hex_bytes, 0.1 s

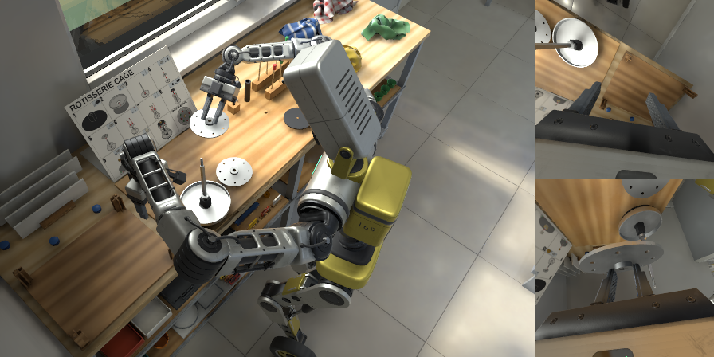R -117 1036 968, -31 65 -70, 91 -1 -41, 29. L -230 972 609, 0 100 0, -42 0 -91, 80. Base. Camera 1276, 5 81 58, 100 -7 0

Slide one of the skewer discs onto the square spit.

72A81281175280876EFFF80080080080080080045D800800800
